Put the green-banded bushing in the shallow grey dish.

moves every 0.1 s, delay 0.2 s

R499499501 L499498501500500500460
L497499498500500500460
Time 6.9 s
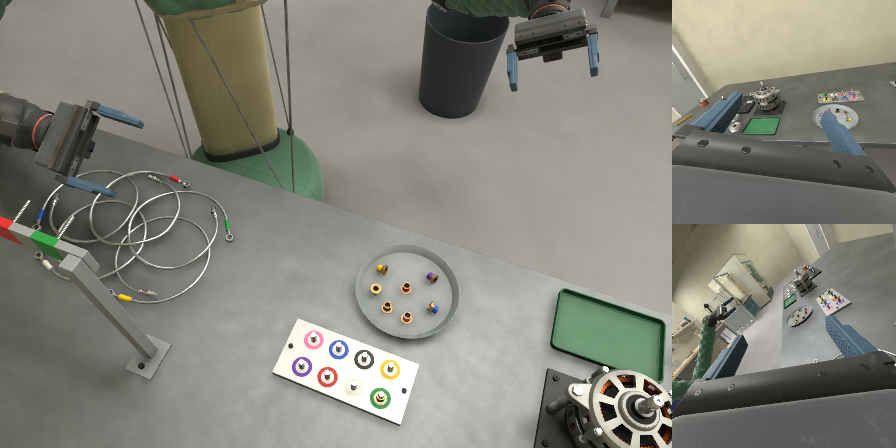C557 R418659384594507467468541415110e274695478 L590644412483508402411542519110e581702573

L494501493501500500460
L489504485503499501460
L483507476505499502460
L477511468506499503500
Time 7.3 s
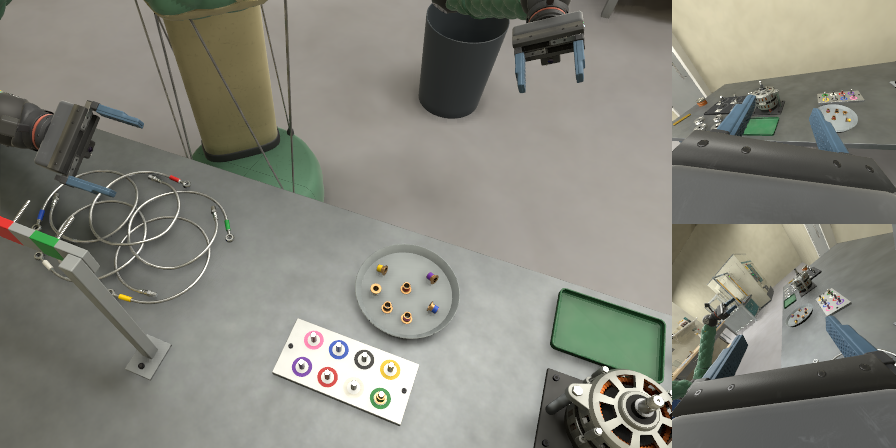C557 R418659384594507467467541415110e274695478 L587645408483510402411541519058e581702570

L474513464507499503500
L471514461508499503500
L471515461508498503500
L471516462507498503500e485513450
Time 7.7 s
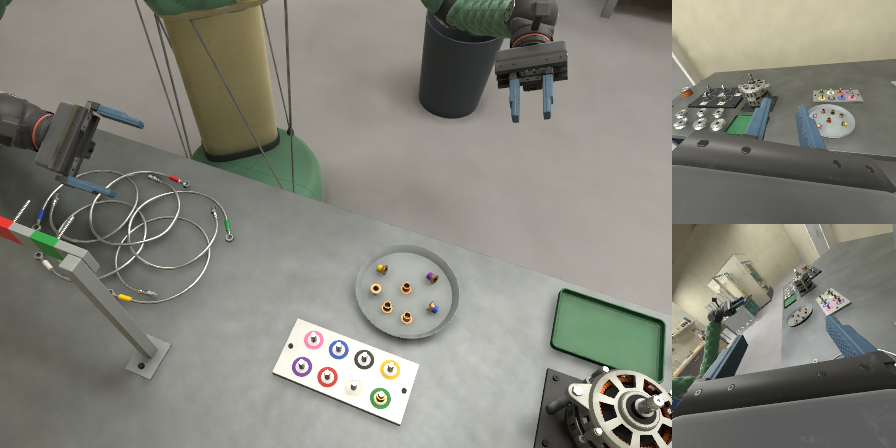C557 R418659384594507467467541415110e274695478 L576651392484520403409534522036e581705553

L471517462507499503500e483512451
L472518461508499503500e482510451
L473518462508498503500
L472519463508498503500
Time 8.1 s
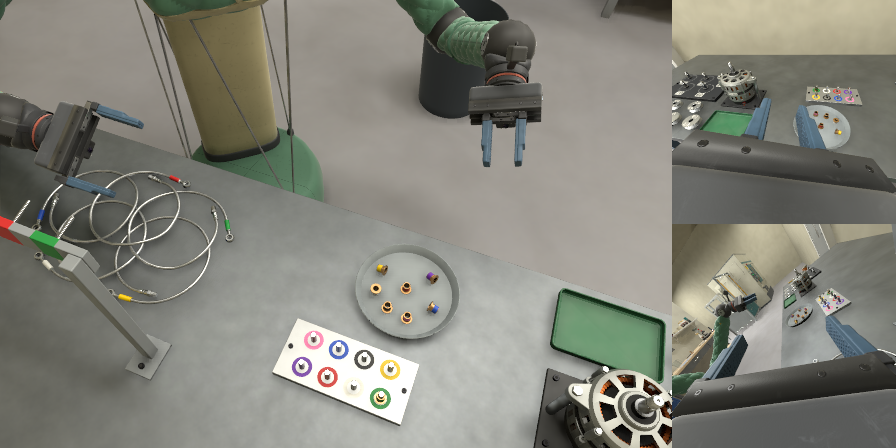C557 R418659384594507467467541415110e274695478 L564660374485530406407528524036e574710533

L472520463508499503500
L473520463507499503500
L473521463507498503500
L474522463508498503500
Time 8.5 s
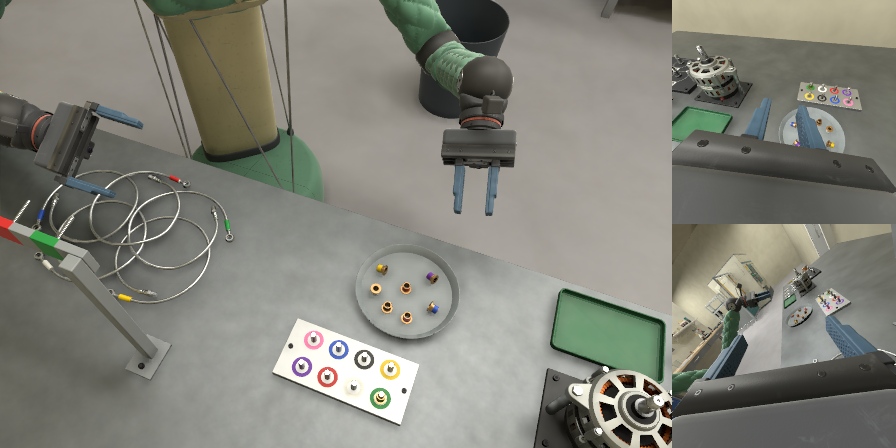C557 R418660384594507467467541415110e274695478 L551669357485540410405520525036e565712514

L474522463508498503500
L475522464508499503500
L476523465507499503500e474498462
L475524465507498504500
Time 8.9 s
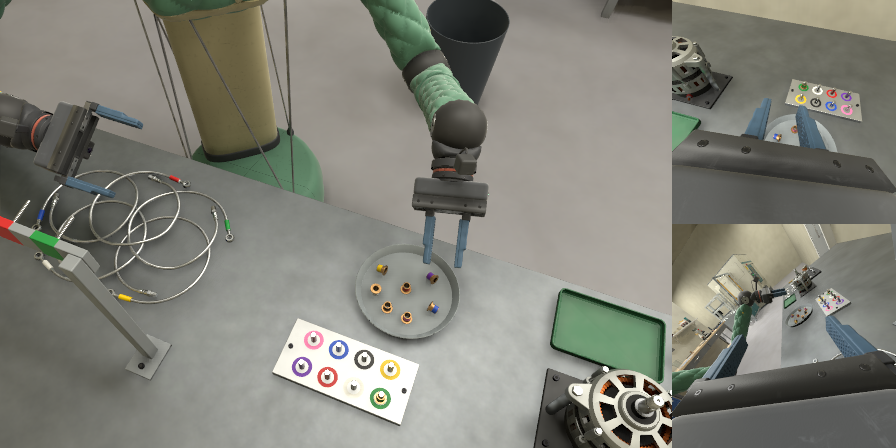C557 R418660384594507467468541415110e274695478 L540679340485550415404513524036e556712498

L474525465508498503500
L476524465508499503500
L479524468507499503500
L482522473506498503500
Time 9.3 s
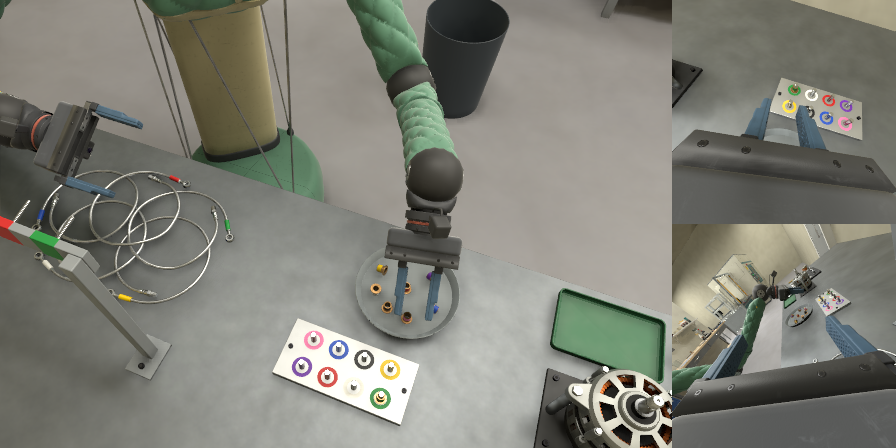C557 R418660384594507467468541415110e274695478 L528691324484559421403506524036e545710482

L486517479505499502500
L490513484503499501500
L494508490502499501500
L496504496
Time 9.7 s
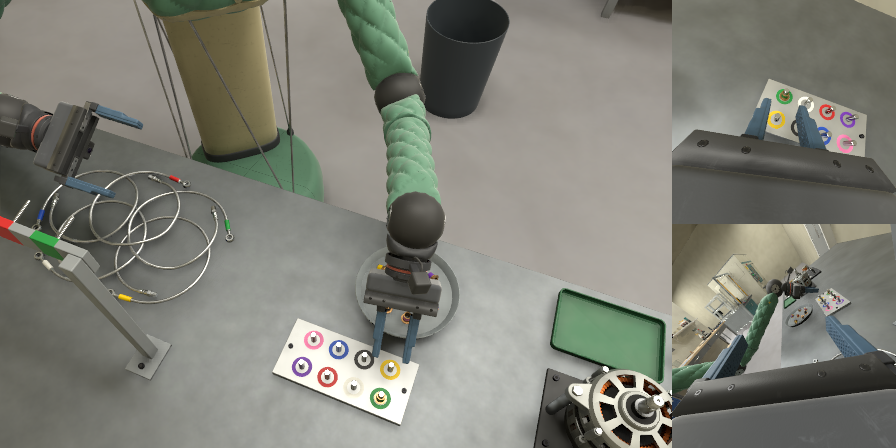C557 R418660384594507467468541415110e274695478 L522700313484565426402501522036e538707473

hold
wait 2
L501499501
Le495500496
L501498502
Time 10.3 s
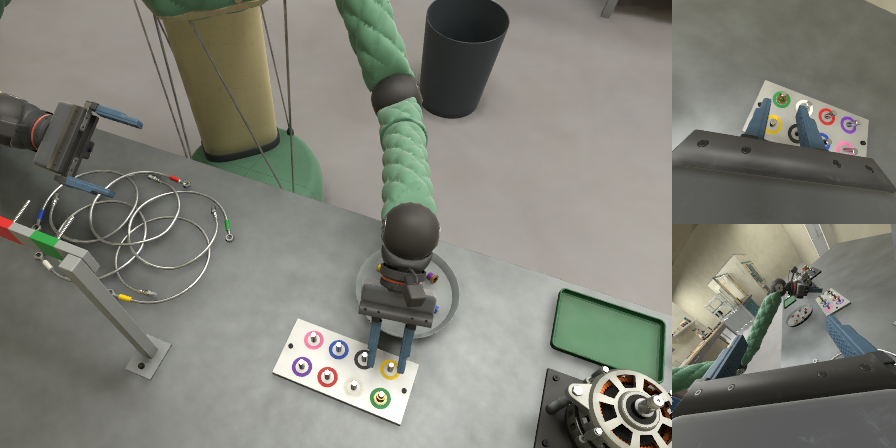C557 R418659384594507467468541415110e274695478 L520701312484566426402500522036e537706472

L501497502
hold
hold
L500499501
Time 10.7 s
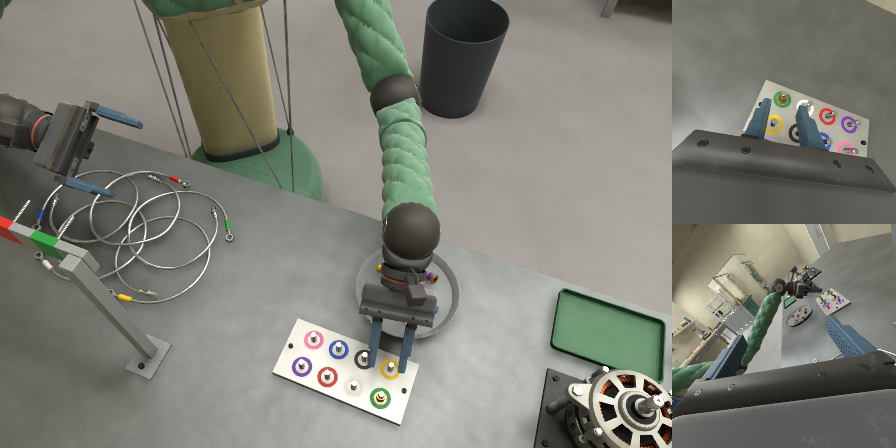C557 R418659384594507468468541415110e274695478 L521701312484566426402500522036e536707472

L499502498
L499505494
L498509489
L497512486
L497511486
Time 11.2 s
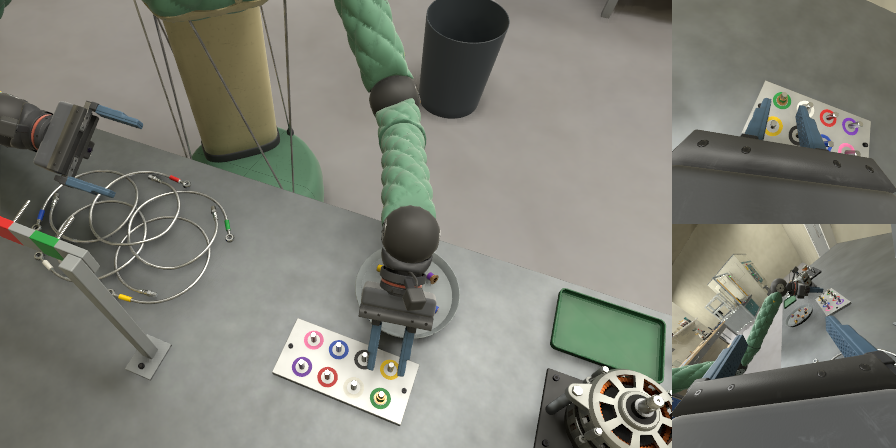C557 R418659384594507467468541415110e274695478 L520703310484566426402500522036e535706470

L498509489
L499507492
L499505494
L499502496
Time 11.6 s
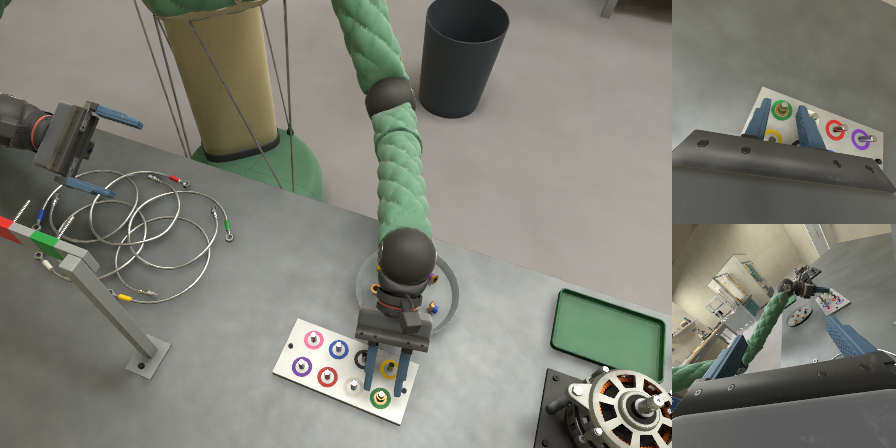C557 R418660384594507468468541415110e274695478 L519708304484566426402500522036e533704466

L500501498
hold
L500499501
hold
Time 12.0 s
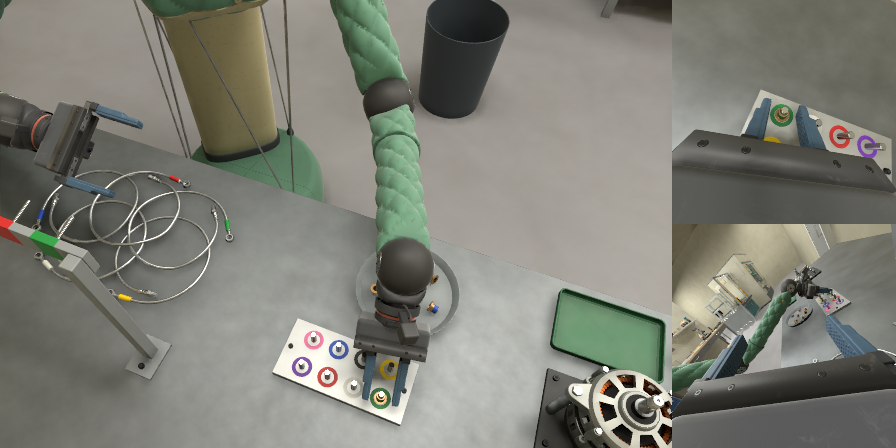C557 R418660384594507467468541415110e274695478 L518710302484566426402500522036e532704465

hold
L501498501
hold
hold
L500497501
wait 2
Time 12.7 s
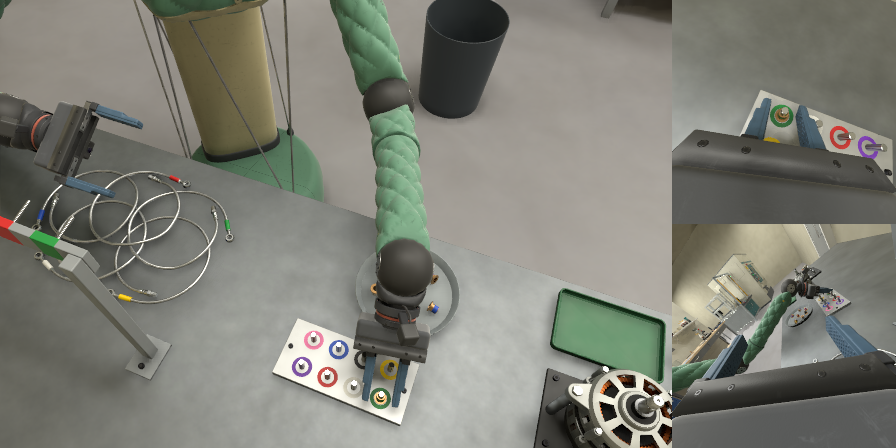C557 R418660384594507467468541415110e274695478 L518710302484566426402500522036e532704465

hold
L501498502500500500464
hold
hold
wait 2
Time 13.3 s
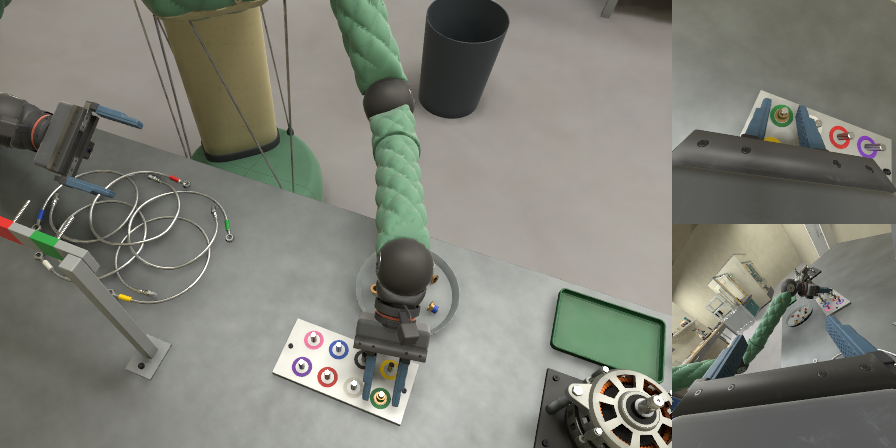C557 R418659384594507467468541415110e274695478 L518710302484566426402500522015e532704465

hold
L500497501
L500495501
L500491501
L500488501
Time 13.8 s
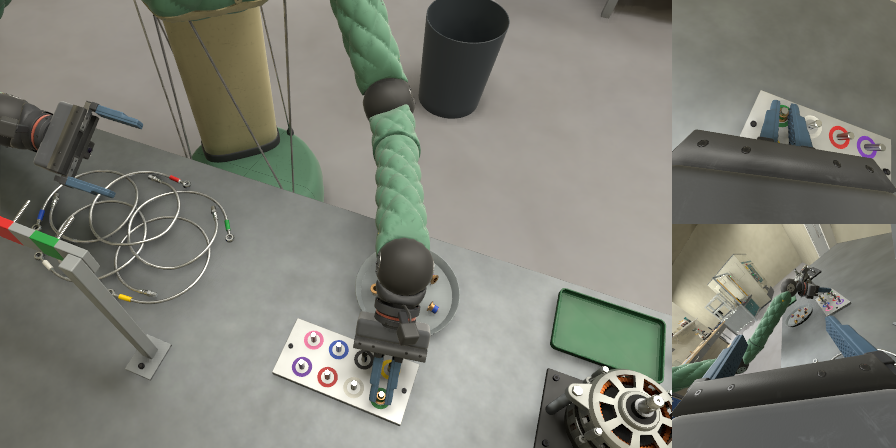C557 R418660384594507468468541415110e274695478 L518709302484566426402500522013e532704465

L501485501
L500482501e497494492
L502481506e499496496
L504481516501501500500e506500503
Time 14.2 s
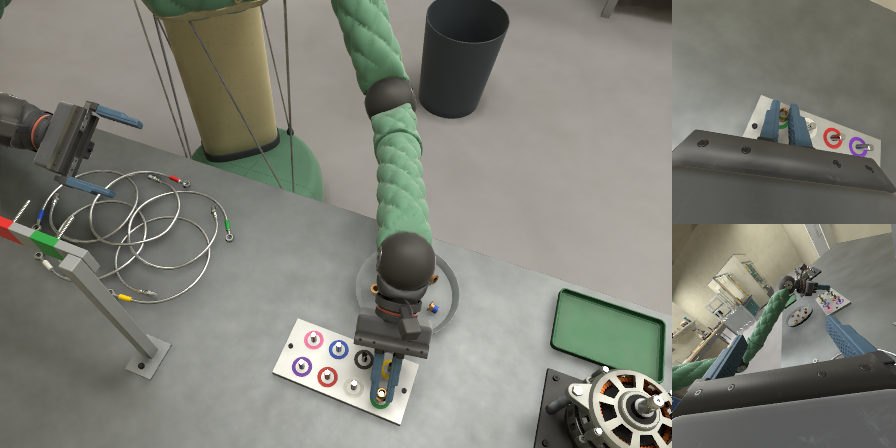C557 R418659384594507467468541415110e274695478 L518704302484565426402500522013e533702464

L509483529501502500500e512506514
L512487541501502500500
L514491549501502500500
L514496553501503500500
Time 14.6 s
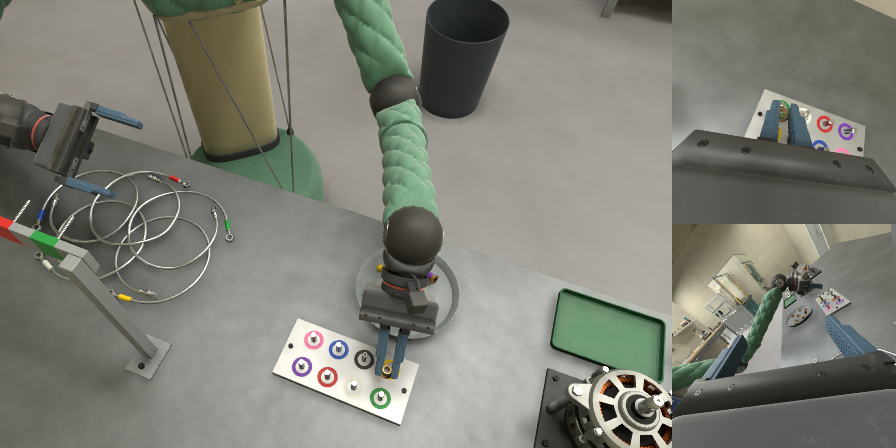C557 R418659384594507468468541415110e274695478 L522697313483567427403500523013e538705471

L515501555501503500500e519516540
L515504554501503500500e516515540
L514507552502503500500
L514509549
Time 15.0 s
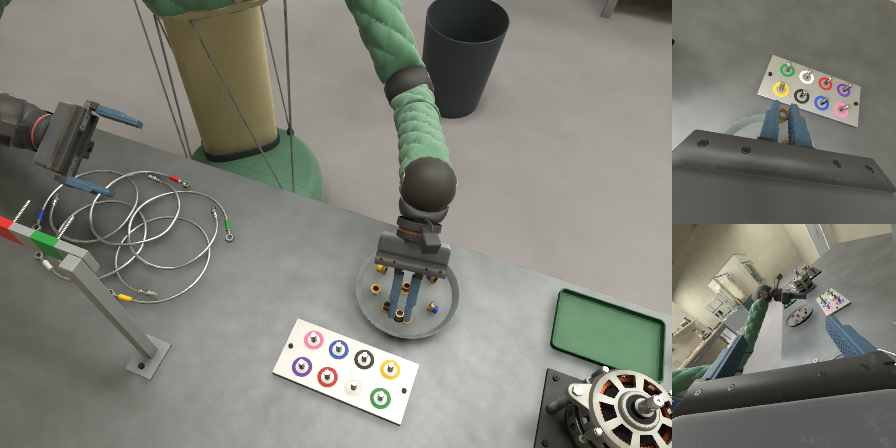C557 R418659384594507468468541415110e274695478 L528697337480567429404501527013e548713490

L512511543501502500500
L510512536501502500500
L508511526e505506522
L505509516501501500500e500505513
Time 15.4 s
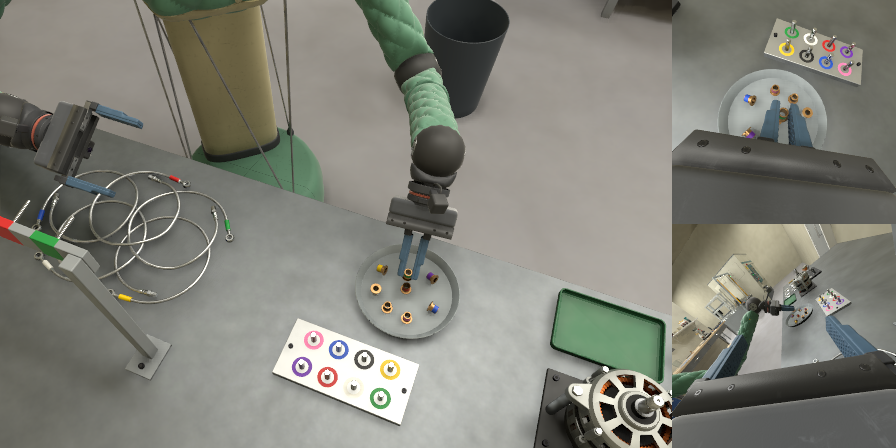C557 R418659384594507468468541415110e274695478 L533701355478569431405500530013e555717507

L502505509
hold
hold
hold
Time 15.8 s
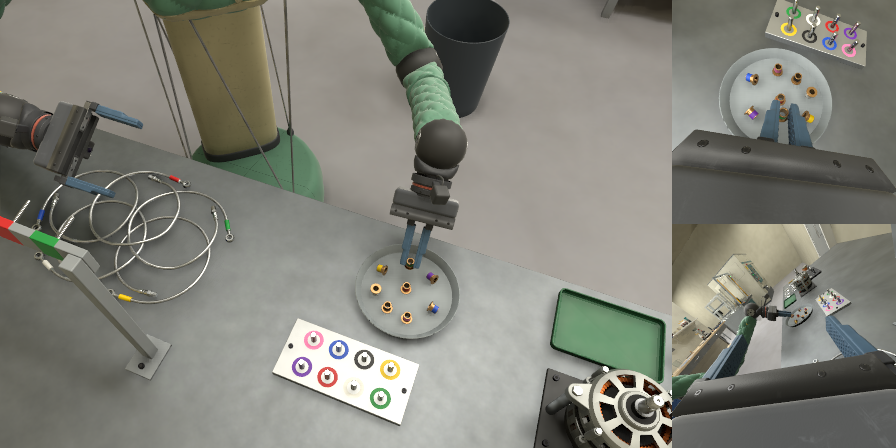C557 R418659384594507468468541415110e274695478 L534704360478569431405500531013e555718512

L501503501
L501507501
L501510501499500501500
L501511501
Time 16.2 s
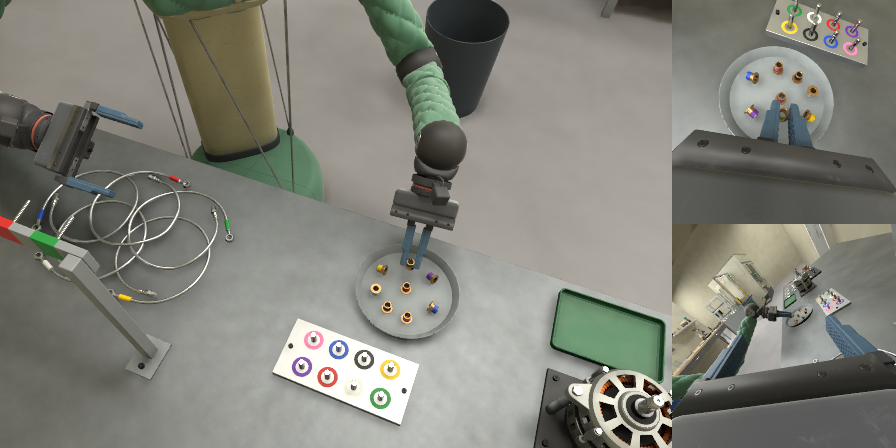C557 R418660384594507468468541415110e274695478 L535706360478569431405500531013e555718513

L500510501
L500507501
L500505501
L500502501
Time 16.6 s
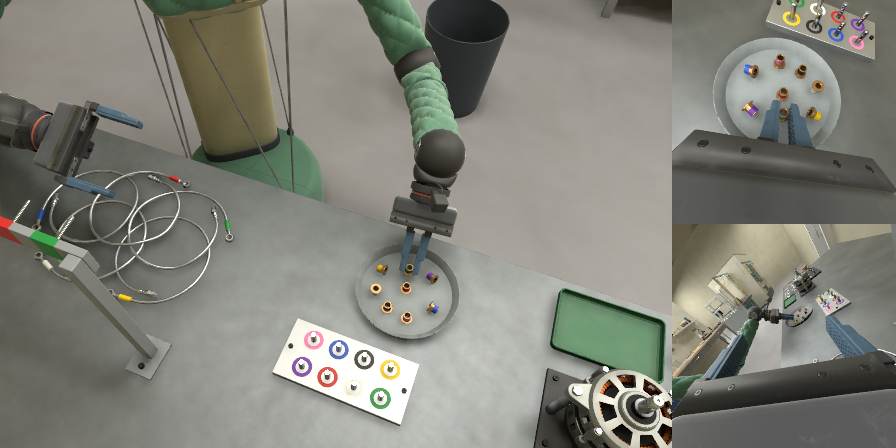C557 R418659384594507467468541415110e274695478 L534711359477569431405500531013e554720515

L501500501
L501499501
hold
hold
hold
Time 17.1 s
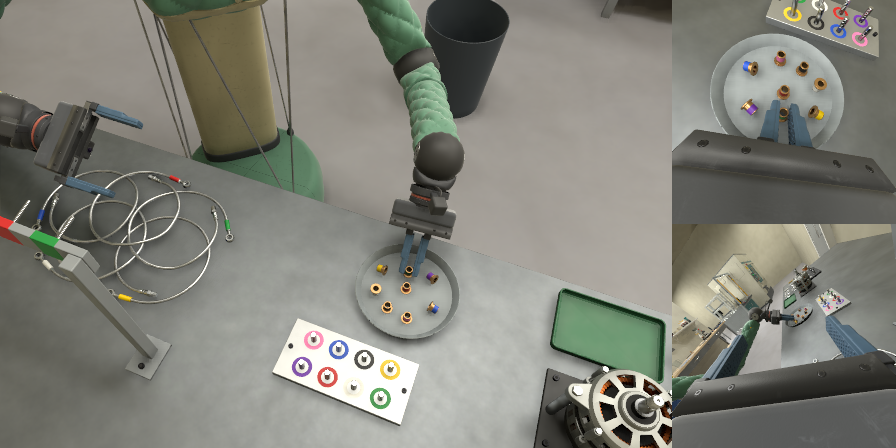C557 R418659384594507467468541415110e274695478 L534712359477569431405500531013e554720515

hold
L500499501
hold
hold
L500499502500500500515
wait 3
L501498501
L501494501
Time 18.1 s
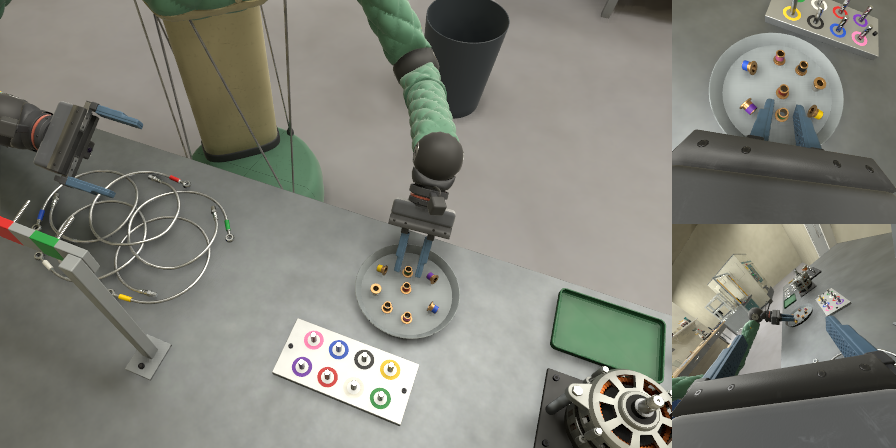C557 R418660384594507467468541415110e274695478 L534712360477569431405500531028e554720515

L501489501
L501481502
L501473503
L502465508e506494491
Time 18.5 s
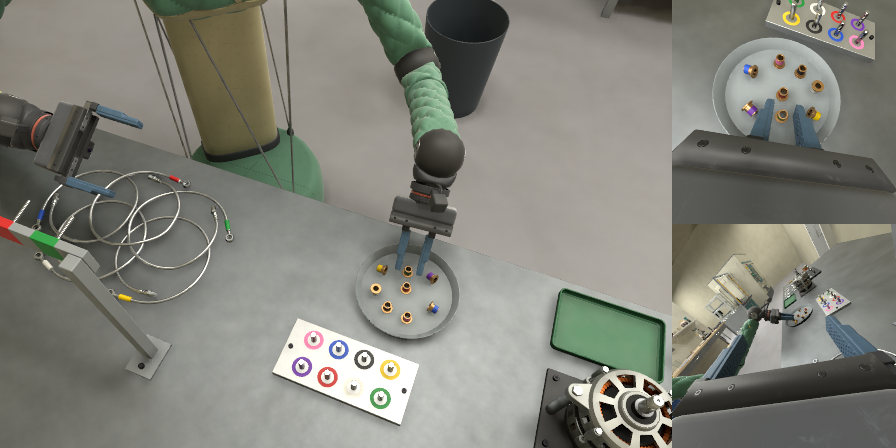C557 R418660384594507467468541415110e274695478 L534708360477569431405500531028e555719514

L504461513e508493494
L505465517e510493498
L506471519e510494502
L505480516
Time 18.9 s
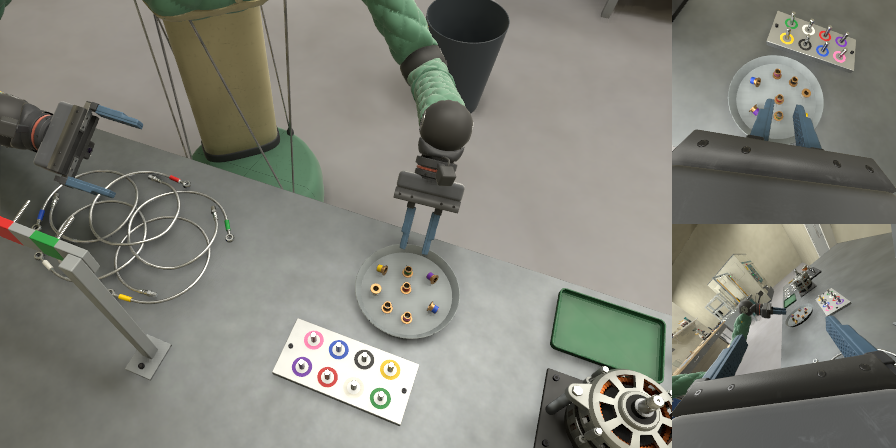C557 R418659384594507468468541415110e274695478 L536693364478569431405500531028e559716512

L503488510
L501494505
L501498502
hold
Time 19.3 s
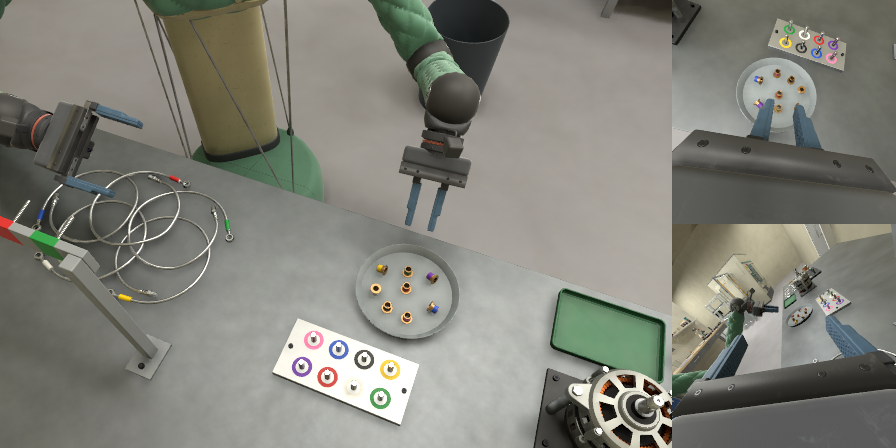C557 R418659384594507467468541415110e274695478 L537687369477569431405500531028e562715514

hold
hold
hold
hold
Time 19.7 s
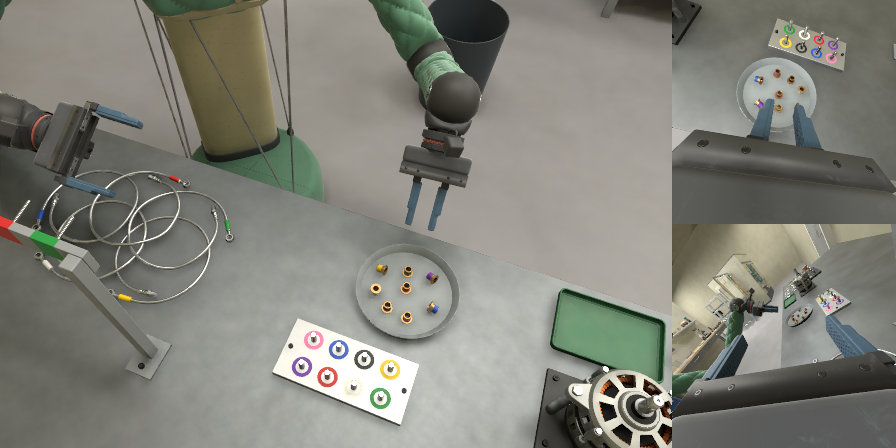C557 R418659384594507468468541415110e274695478 L537687369477569431405500531028e562715514

hold
hold
hold
hold
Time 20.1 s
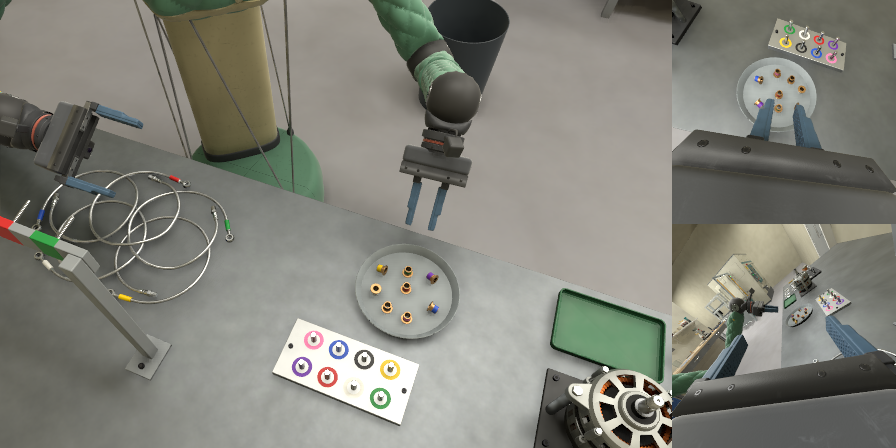C557 R418659384594507468468541415110e274695478 L537687369477569431405500531028e562715514

done
